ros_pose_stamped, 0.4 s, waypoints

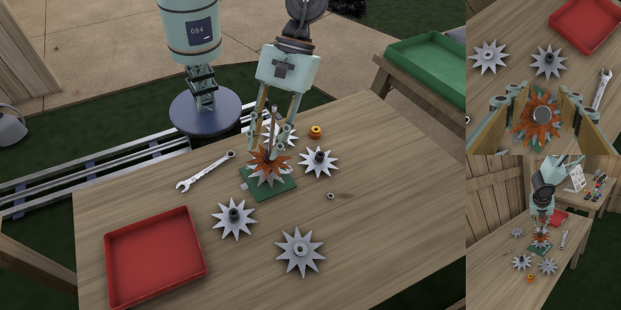R 964 -90 196, 28 -39 -88, -82 -58 0, 52. Camera 1362 -327 741, -58 21 -79, 39 92 -4
pose: {position: {x: 0.9644, y: -0.0898, z: 0.1957}, orientation: {x: 0.859, y: -0.447, z: 0.223, w: 0.113}}
gripper: {position: 0.0520}

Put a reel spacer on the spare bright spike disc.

pose: {position: {x: 0.9486, y: -0.0610, z: 0.1558}, orientation: {x: 0.861, y: -0.428, z: 0.246, w: 0.123}}
